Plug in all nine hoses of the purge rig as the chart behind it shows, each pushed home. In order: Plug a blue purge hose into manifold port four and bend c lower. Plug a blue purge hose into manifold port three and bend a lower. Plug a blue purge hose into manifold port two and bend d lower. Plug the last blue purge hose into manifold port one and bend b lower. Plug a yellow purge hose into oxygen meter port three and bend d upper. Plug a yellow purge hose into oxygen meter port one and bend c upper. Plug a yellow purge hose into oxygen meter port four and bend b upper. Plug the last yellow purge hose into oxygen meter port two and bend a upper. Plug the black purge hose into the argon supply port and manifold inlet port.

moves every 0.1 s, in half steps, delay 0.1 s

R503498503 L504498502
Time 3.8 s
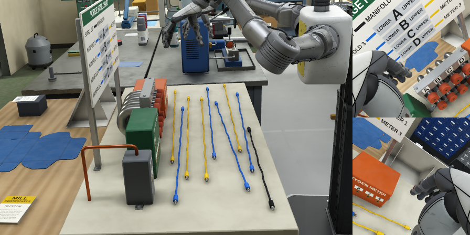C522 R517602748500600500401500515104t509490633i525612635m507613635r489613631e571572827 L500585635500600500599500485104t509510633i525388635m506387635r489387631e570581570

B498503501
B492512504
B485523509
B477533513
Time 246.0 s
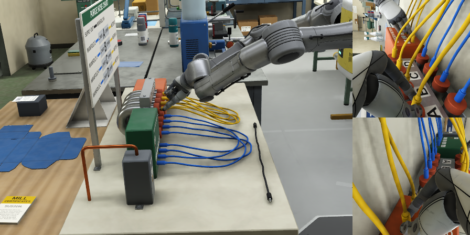C522 R482669717422563503500504400002t516537634i518561636m507548567r489547560e595612773 L480645636429571500496496400003t516464634i518440636m507451568r489453560e571571557

R507498499t500500499i500500499 L507500499t500500499i500500499
R510496499t500500499i500501500 L510496499t500501500i500499500
R516496499t499497500i499504500 L514494498t500503500i500496500
R526498498500502500500t499496500i498506500m500499505r500498504 L524496496t499504500i498492500m500502504r500502505
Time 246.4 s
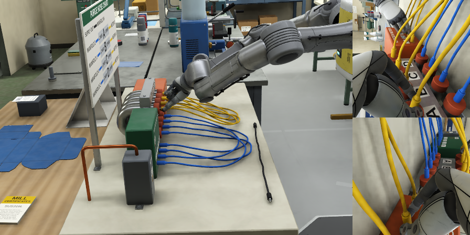C522 R482670717422563503500504400005t516534634i518563635m507548567r489547560e596611774 L481645636429570500495496400006t516467634i518437636m507451568r489453560e571571556

R533500497500504500500i499505500r500497507 L531498495500498500500t499503500i498494499m500501504r500501506
R533498497t500499500m500499509r500497507 L530500497t500500501i498497500m500500506r500501506
R526498498500502500500t501505500i501496500m499500509r500498507 L521500496500498500500t501496500i500504500m499501509r500502507
Rt501506500i500495500 Lt501494500i500504500m499501508
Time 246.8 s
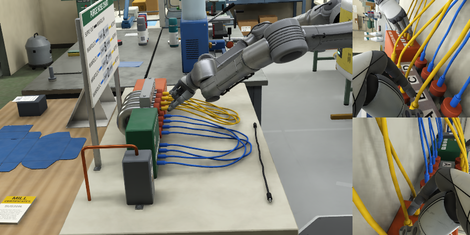C522 R488670717422563504498504400011t515531634i517569636m507547573r489544567e599610778 L486645636429570499496496400012t515470634i517431635m507452572r489455566e572569553

R501498499t501506500i500495500 Lt501494500i500506500
R499498499t501505500i500495500m500500501 Li501505500r500500501
Rt501504500i501495500 L501498499t501496500i501505500
R501496499t501504500i501494500 Lt501495500i501505500
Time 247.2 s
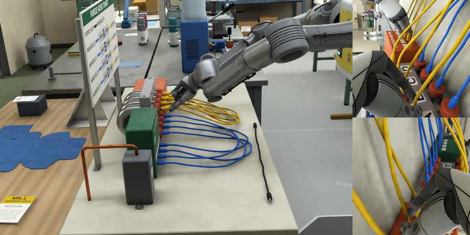C522 R489670717423563505497504400000t516538634i517562636m507547580r489543571e599609778 L487645636429570499497496400001t516463634i517438636m506453580r489457571e573569553

Rt501504500i501494500 L501496499i500505500
R499498499t501505500i501494500 L499498499t500496500i500506500
R494498500t501506499i501493498 L496498498t501494500i501506499
R487498501t500503499i500496499 L489498497i501507498
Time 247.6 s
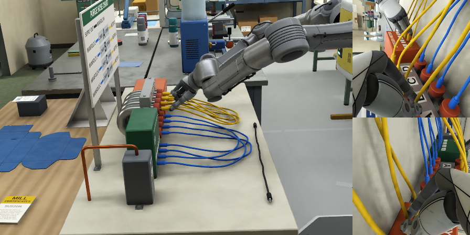C522 R489670717423563504497504400000t517539635i518559637m507547580r489543571e599610778 L487645636429571499497496400000t517461635i517441636m506453580r489457571e573569553

R480498502t501509497i501488496m500500499r500501499 L482500495t501491497i501508497
R476498506t501510497m500500498r500501498 L475502491t501489496i501512496m500500498r500500498
R474500505t501512496i502486495m500500497r500501497 L469502488t501488496i502513496m500500497
R471500508t501513496i502486495m500500497 L468500489t501486496i502514496r500500497
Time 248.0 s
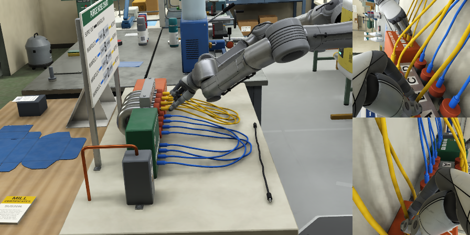C522 R487670718423563504498504400000t517540635i517559636m507547579r489544570e597611776 L486645635430571500496496400000t517460635i518442636m506453579r489457570e572570554

R470500506t502514496i503484495m500500497r500500498 L463502490t502485495i503515495m500500497r500499498
R473500503t502515495i503483494 L466504493t502484495i503517494r500499498
R474500502t502516495i503481494m500500498r500500499 L466502493t502483495i503517494r500499498
R473502501t502517494i503480492r500500499 Lt502481494i502518493m500500499
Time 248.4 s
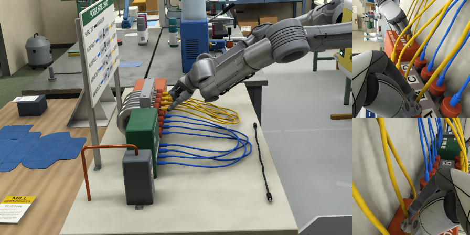C522 R486670718423564504498504400000t517541635i518559637m507547576r489544567e596611774 L484645635430571500496496400000t517460635i519442636m506453576r489456568e572571555

R473500498t502518494i503479492r500500499 L466504496t502480493i502520492m500500499
R473500498t502520493m500500499r500500499 L467504500t502479493i501521492m500500498r500500499
Rt503524492i503478491r500501499 Lt502479492i502523491
R474500502t503524492m500500499r500501499 L475506494t502477492i502524490r500500499
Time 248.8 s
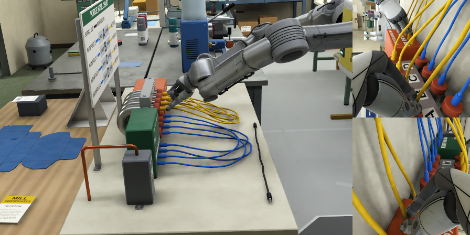C522 R486670717423564504497504400000t517539635i522556636m507547574r489544566e596611774 L483644636430571499496496400000t517460635i519442637m506453574r489456566e571571556

R474500505t502522493i499480492 L475506491t502481493i499519492
Rt503523492i503478491 Lt502482494i500517493
Rt503524491i503477490m500500499r500500499 Lt502482494i501520492
Rt503524491i503475489 L475506494t502482494i501522492
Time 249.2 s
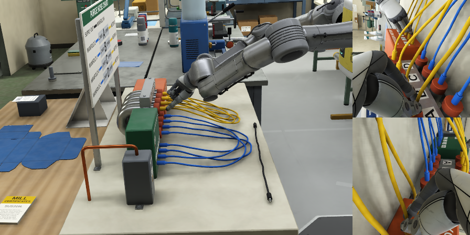C522 R486670717423564505497504400000t517541635i519557636m507547573r489545565e596611774 L483644635430571499497496400000t517459635i520441637m506453573r489456565e571571556

Rt503526490i504474488 Lt502481493i501523491
Rt503526490i504472488 Lt502480492i501524490
R476498501t503527489i504471487m500500499r500500499 L478506494t503478492i502525490
R482498501t503528489i504470486 L485506495t503477492i502526489r500500499
R489498500t504530487i505469485 L490504495t503476491i503527488m500499499
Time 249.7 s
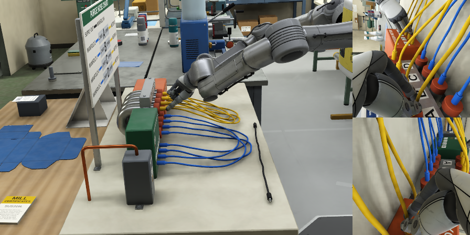C522 R486670717423564504498504400000t517541635i519558636m507547572r489545564e596611774 L483644635430571499497496400000t517459634i520441637m506453573r489456565e571571556

R494498500t504531487i505468484 L493504496t503475490i505528488
R497498500t503528488i504471486 L496504496t503476491i505525489
R497498500t502516494i502484493m500500503r500499503 L497502494t501487495i502513495m500501503r500500502
R499498499t500501498i499502498m500500506r500499506 L499502496t500501498i500498498m500501506r500501505
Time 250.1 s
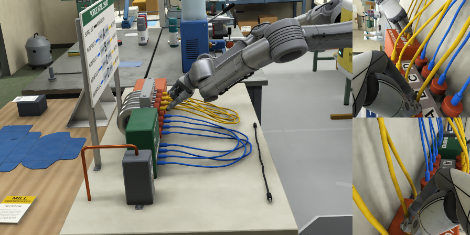C522 R486670717423563505497504400000t517541635i518558636m507547572r489545564e597611775 L484645636429571499497495400000t517459635i517441636m506452573r489456565e571570555

R500496497t499494499i498509499m500500507r500499506 L500502497t499506500i499493499m500500506r500501506
R503494497t499493500i499509499m500500506r500499505 L503500497t499507500i499492499m500501504
R507492496t499494500i499509500m500500502 L509494497t499506500i499492499m500500502
R513486496t499496500i499504500m500500501 L513484499i499496500r500500501
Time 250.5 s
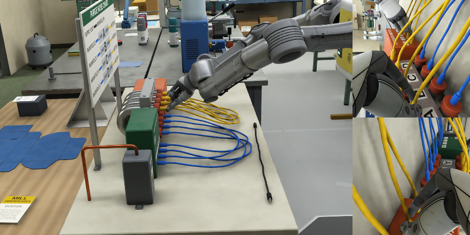C522 R486670717423563505497504400005t516535634i517566635m507547580r489543571e597610777 L483645635429571499497495400005t516465634i517435635m507453580r489457571e572569554

R518474499t500499500i499500500 L517474500t500501500i500499500
R518466499t500501500i500499500 L518466499t500499500
R516464499 L518464499
R513472499 L513472499
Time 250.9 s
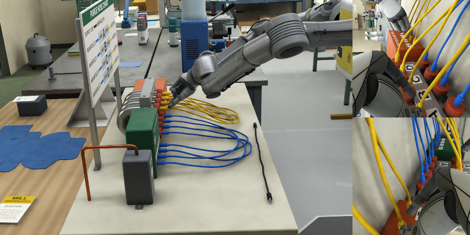C522 R489666717422563505497504400008t516533634i517567635m507547580r489543571e598605779 L486640636429570499497496400008t516467634i517433635m507453580r489457571e573565553

R507486499 L507486499
hold
hold
L501498499
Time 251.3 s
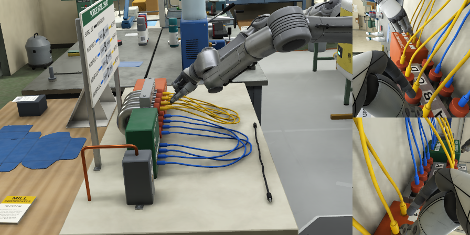C522 R490662717423563505497504400007t516534634i517567635m507547580r489543571e599602781 L488637636429570499497495400007t516466634i517433635m507453580r489457571e574561553

R506494497500502500500 L506494500500498500500
R513488496500508500500 L513490499500492500500
R517482495501516501500 L518486499501486501500
R523478492500522503500 L523486501500480503500
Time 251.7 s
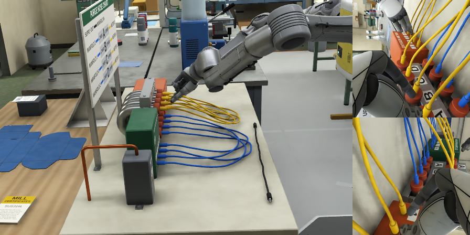C522 R491661717423563507494504400007t516534634i517567635m507547580r489543571e599599782 L489636636429571497500496400007t516466634i517433635m507453580r489457571e574559553

R523476489499526501500 L524486502501474504500
R524474491497530500500 L524488502501470504500
R524472494499534501500e455380452 L525492501501466504500e495486518
R523474498499536501500e458400446 L523492501501466504500e492472541
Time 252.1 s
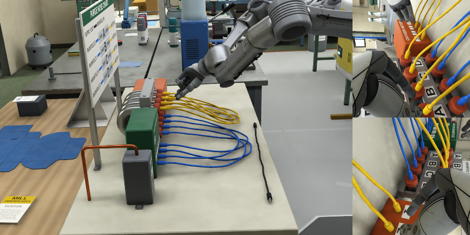C522 R495657716424562521475502403007t516534634i517567635m507547580r489543571e593578780 L493634636429569485518497402007t516466634i517433635m507453580r489457571e574553555

R523476495501538501500e466432450 L524498494498466504500e490468545
R529480487501538501500e471462458 L527498485498466504500e492480532
R539488477501536501500e476490465 L535504467498466504500e497492514
R546492465501536501500e474512470 L544508448498466504500
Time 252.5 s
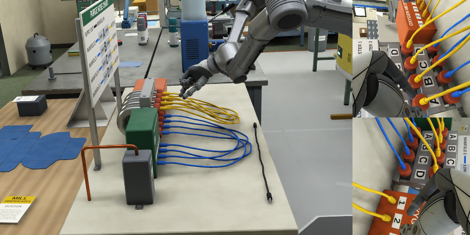C522 R502651715433561542446500416007t516534634i517567635m507547580r489543571e586561769 L499633633434567465546498411007t516466634i517433635m507453580r489457571e574547562

R555496456501536501500 L549512432498468504500e507522466
R559500449501532501500 L550514419498470504500
R561502448501530501500 L552516412498470504500
R559504449501528501500 L552516412498474504500e520526445
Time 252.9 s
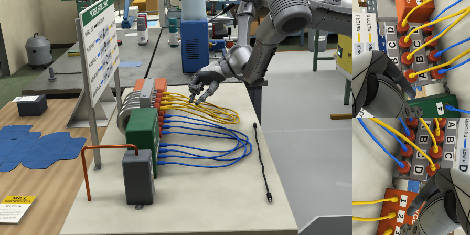C522 R514650707446561558427499432007t516534634i517567635m507547580r489543571e579564760 L510636617442564450566500425007t516466634i517433635m507453580r489457571e577550552

R559508449501524501500 L551516414497476503500e524538438
R558508448501522501500 L549516412499478501500e529532443
R557508449501522501500 L549516412499478501500e530520447
R557510449500522500500e470530427 L549516412497480503500e534526446
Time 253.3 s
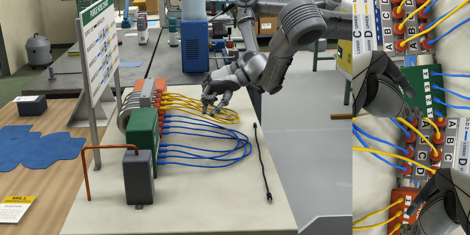C522 R525651699455560566417498445007t516534634i517567635m507547580r489543571e574568751 L520639599450563441577501436007t516466634i517433635m507453580r489457571e582555542

R557512449500522500500e471526420 L549518412497480503500e540536440
R557512449501520501500e474530426 L549518412499480501500
R557512449500520500500e484540430 L548518414499480501500
R557514452501522499500e484534422 L548520416496478501500e545534449
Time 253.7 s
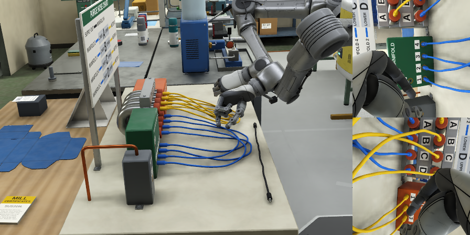C522 R537653689465559573409497459007t516534634i517567635m507547580r489543571e568574735 L531643580458562434585502448007t516466634i517433635m507453580r489457571e591561529

R556514455500522500500e484514408 L548524416496478501500
R555516453501522501500e490500402 L546526415497478503500
R554516455501524501500e494498398 L546528418497478503500
R552518456500524500500e502490397 L548532419497478503500e548534463
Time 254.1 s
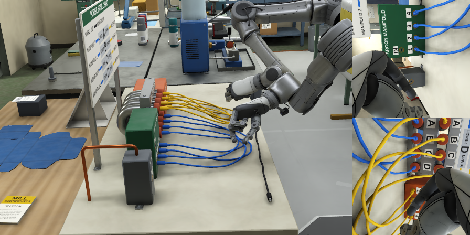C522 R550657679477558578403497474007t516534634i517567635m507547580r489543571e565578717 L541648560468561427593503462007t516466634i517433635m507453580r489457571e602566518

R552520456500524500500e506490398 L546536421497478503500e546538467
R551520458500526500500e511496404 L543540421496476501500
R546524462500526500500e515500411 L539542428497476500500
R539522469500524500500e516500424 L533538442499478501500
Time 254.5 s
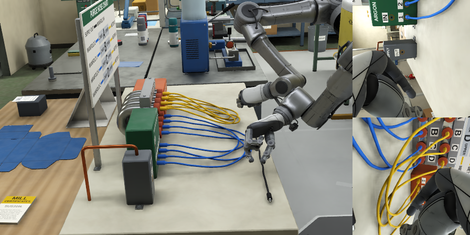C522 R561661669492557582400496493007t516534634i517567635m507547580r489543571e566576695 L552657541481559421598504479007t516466634i517433635m507453580r489457571e612573511

R530518477500518500500e514504442 L528534454497482503500
R523514484500514500500e512504461 L519526468497488500500
R516510491499510499500e508502476 L510518482497492500500
Re503500492 L506508495
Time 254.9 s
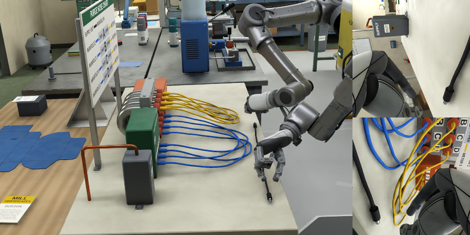C522 R568665664504557582400495508007t516534634i517567635m507547580r489543571e570576681 L558665530491557419600504492007t516466634i517433635m507453580r489457571e614576510

L503500500500498500500
hold
L503496503
hold
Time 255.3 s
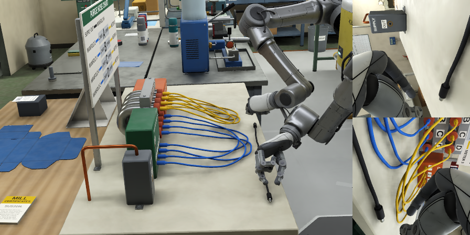C522 R569666663506557582401496509007t516534634i517567635m507547580r489543571e570576680 L559666529493557418600504494007t516466634i517433635m507453580r489457571e614577510

hold
R501500504 L501496504
hold
R501500504
hold
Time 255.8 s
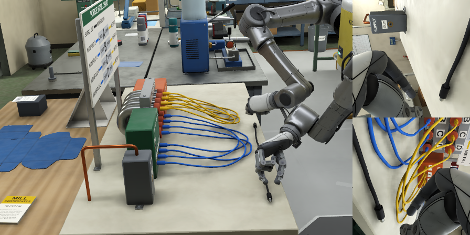C522 R569666663505557582401496509007t516534634i517567635m507547580r489543571e570577681 L559666529493557418600504494007t516466634i517433635m507453580r489457571e614577510

hold
R501506501500500503500t499497500i499503500e505500487 L501506504500502500500
R500514500e508500479 L500514508
R499522499499502501500e509496469 L501524513500502500500
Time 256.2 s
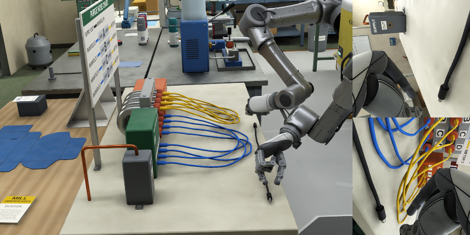C522 R569668664505557582401495509009t516533634i516568635m507547580r489543571e570576680 L558667530492557418600504493007t516466634i517433635m507453580r489457571e613577510

R497528500 L500532514
R499532499500502500500 L500536508500502500500
R500536500e500546506 L501536507
R501530501e497548517 L501530504
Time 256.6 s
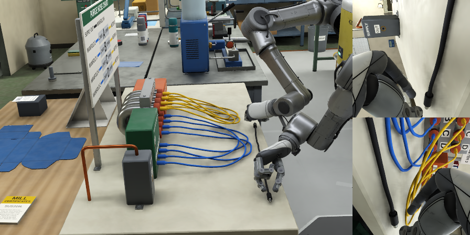C522 R568674663506557582401495511011t515531634i516570635m507547580r489543571e572579675 L558674531491557418600504492007t516466634i517433635m507453580r489457571e610583512

R503524503e498540516 L503522503
R503516503 L503514503
R503510503t500502500i500499500 L501508501
R503504503t501505500i501496500 L501502499t501496500i500503500
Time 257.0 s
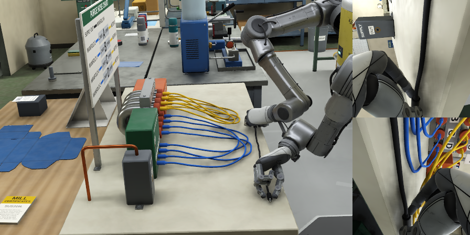C522 R568679663506557582401495511011t515531634i516570635m507547580r489543571e572587678 L558679532491557418600504492007t516466634i517433635m507453580r489457571e608587514

R503504506 L503502497
Rt501505500i500496500
Rt501505500i500496500 Lt500496500i500503500
Rt501505500 Lt501496500i500499500
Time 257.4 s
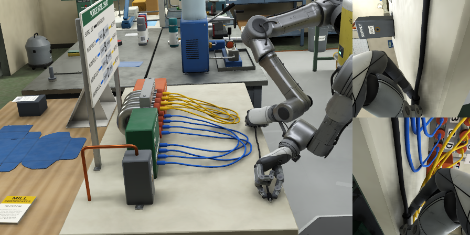C522 R568679663506557582401495511007t516533635i517565635m507547580r489543571e572587678 L558679532491557418600504492004t516464634i517435635m507453580r489457571e608587514

Rt501506500i500496501 Lt501490497i501509497m500500499r500500499
Rt501507499i500496500 Lt502478492i503520492m500500496r500500497
R500504506t502508499i501495500 L500502497t503469486i505528487
R500498506t501509498i501493498e500490497 L499496499t504470486i505525488m500500497r500500497
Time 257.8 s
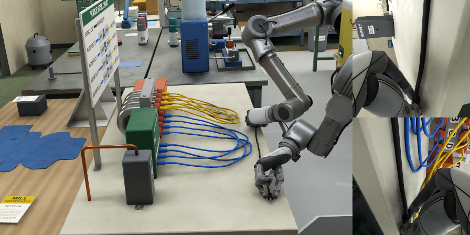C522 R568679663507557582401495511004t516534635i517562636m507547580r489543571e572587678 L558679532491557418600504492001t516463634i517438634m507453578r489457569e608587514

R500490506t502521493i503483493m500500497r500501498e502478487 L500488500t503470486i505525488m500500497r500500497
R501476501t503531487i505472486r500500497e500470492 L501474501t503474489i504523490m500500497r500500497
R504464499t503526490i505476489m500500496e502462490 L503464503t502482494i503516495m500500497r500500497
R503462500t502516495i503484494m500500497r500500497e503458486 L504460504500500503500t501487496i502511497m500500497r500499497
